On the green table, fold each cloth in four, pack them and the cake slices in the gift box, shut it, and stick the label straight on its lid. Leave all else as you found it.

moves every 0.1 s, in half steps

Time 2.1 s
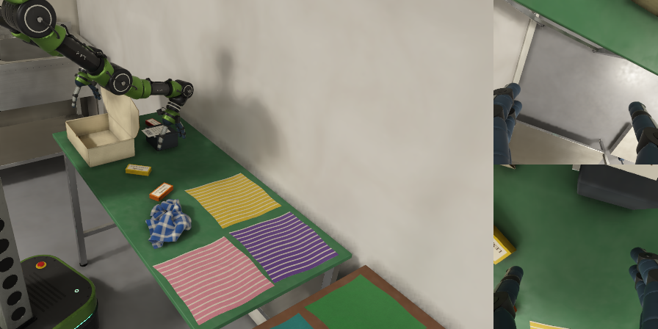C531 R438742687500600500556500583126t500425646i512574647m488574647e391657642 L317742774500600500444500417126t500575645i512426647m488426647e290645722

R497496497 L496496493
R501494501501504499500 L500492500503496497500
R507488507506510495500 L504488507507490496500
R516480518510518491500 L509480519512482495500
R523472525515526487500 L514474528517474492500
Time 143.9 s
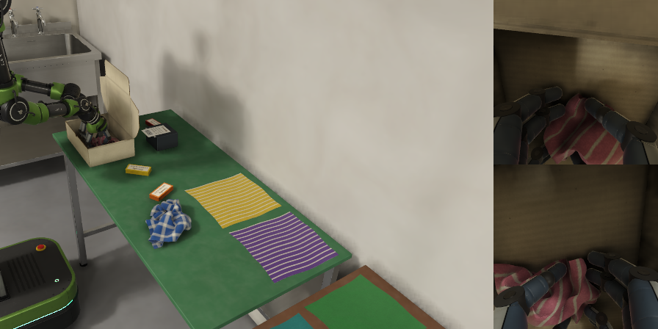C531 R354762695494599509416500446023t500481645i512523647m488518647e308677607 L342762716506599492580500560024t500519646i512475647m488481646e245677695

R500504500t500504500i500499500m500494500 L500502500t500495500m500504500
Rt500504500m500494500 Lt500494500m500504500
Rt500505500i500501500m500494500 Lt500494500m500504500
R500502500t500505500m500494499 L499504499t500494500m500504500
Rt500505500m500494499 Lt500494500m500504500
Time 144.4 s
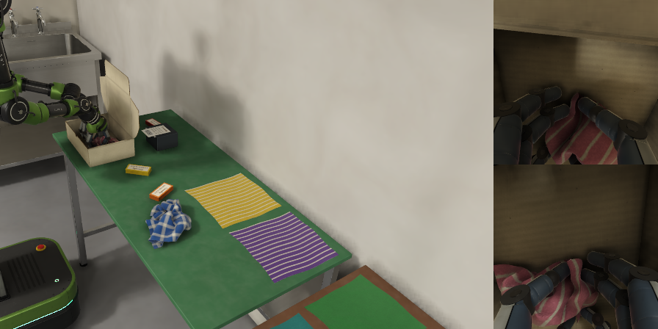C531 R354762695494599509416500446014t500486645i512523646m488511647e308677607 L342762716506599492580500560014t500511646i512474647m488486646e245677695

Rt500505500m500494499 Lt500494500m500505500
Rt500505500m500495500 Lt500494500m500505500
Rt500505500m500495500 Lt500494500m500505500
R500504500t500506500m500494500 L497502500m500505500
Rt500506499 Lm500506500
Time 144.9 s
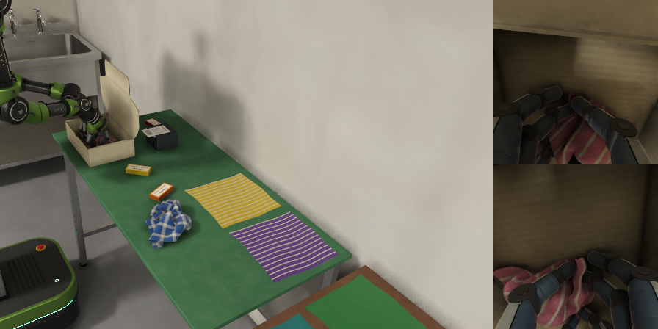C531 R354762696495599509416500446006t500492646i512523646m488506648e308677607 L342762716506599492580500560004t500504647i512474647m488491647e245677695

R499504499t500507499 L497504500m500507499
Rt500512494i500491498m500488494 Li500501500m500508499
R497502497t500522487i500482494m500479489 Lt500492496i500506498m500508496
Rt500529480i500476491m500472484 Lt500481489i500515495m500516491
R499502499i500482493 Lt500472481i500523492m500524486
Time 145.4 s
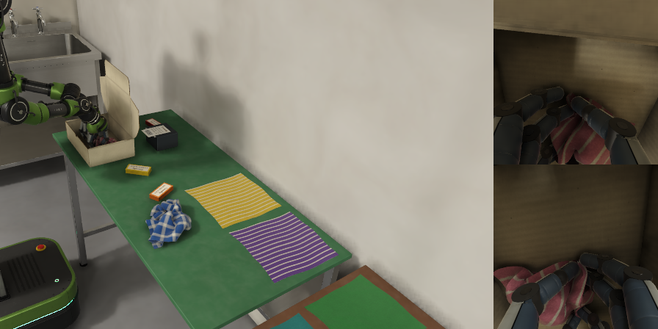C531 R354762696495599509416500446000t500496645i512513644m488507648e308678607 L342762716506599492580500560001t500503646i512477646m488492648e244677695

R499504499t500527482i500489495 Lt500472480i500520493m500526486
Ri500490496 Lt500474482i500513495
L499502499t500475482
L499504499
hold
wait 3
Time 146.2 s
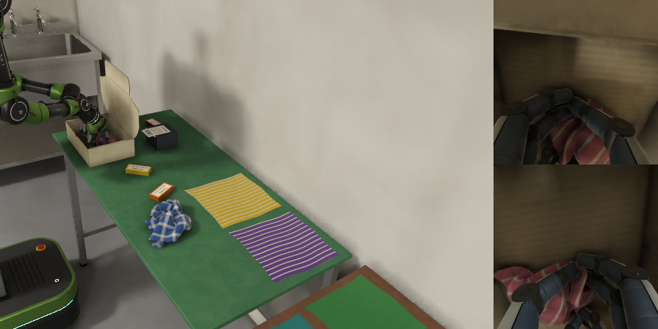C531 R354762696495599509416500446000t500496645i512510643m488507648e308677607 L342762716507599492580500560000t500499644i512487643m488491647e244677695

hold
L499504499
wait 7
R499502499
hold
R499504499
hold
hold
hold
hold
R501494501 L497496500
R506484503500496500500 L499486501
R511470506500494500500 L500470503
R512456508500492500500 L500454503t500480487i500507497m500522489
R511448506499492499500 L498446504t500485491i500503499m500518492
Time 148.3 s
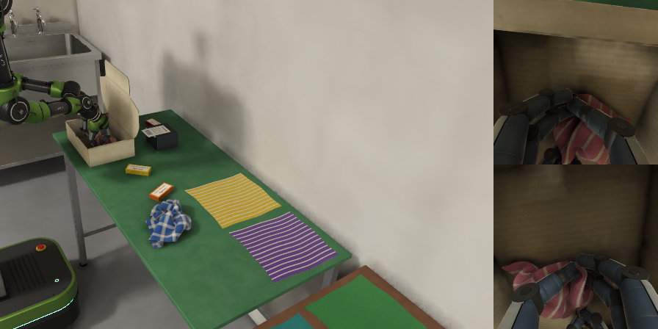C531 R356758697494599509418500443000t500496645i512509643m488507648e308678607 L342758717506599492580500560000t500499644i512487643m488491647e243678695

R510444505499492499500t500522487i500494498m500476488 L498444504t500489494i500499501m500515494
R508442503t500517491i500499500m500480491 L500444506501500501500
R508442503t500513494i500502501m500483493 L500444506
R506442503 L500442506
R504442502499500499500 L500442506501500501500m500515494
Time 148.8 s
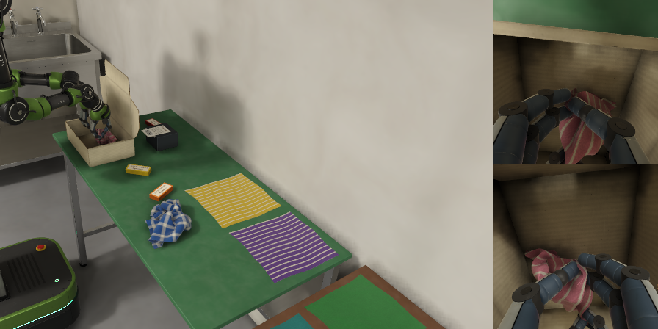C531 R358746698495600508420500441000t500496645i512512644m488507649e308677606 L342746718506600492580500560000t500500644i512486644m488491648e241677694

R500442500i500499499 L500442506i500502499
R499442499497500500500 L498442504501500501500
R496442498497500500500 L496442504501500501500
R496442498i500499500 L494442503
R493444498499500499500 L492444500501500501500
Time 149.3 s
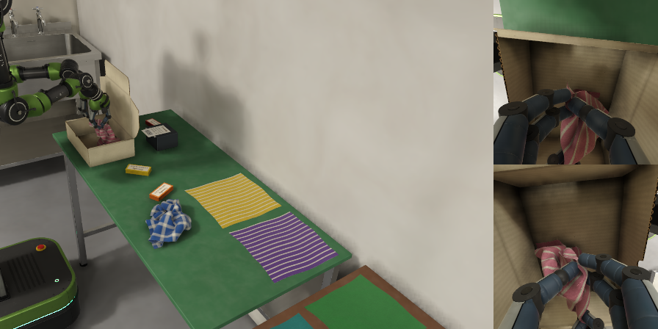C531 R358734698495600507419500441000t500496645i512512643m488507649e308677606 L342734719505600493580500560000t500500644i512486644m488491648e241677694

R492444497499500499500 L490444498
R490444495 L487444498501500501500
R490444495 L487444498501500501500
R490452495499500499500 L489452497
R490462495 L492462497
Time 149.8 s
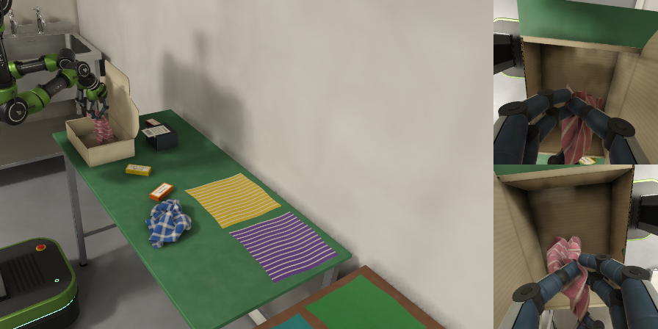C531 R356722697496600506419501441000t500496645i512512644m488507649e307677606 L340722719505600494580500560000t500500644i512486644m488491648e239677694

R493478498 L493478498
hold
hold
R499498499 L499498499
L499498499501500501500
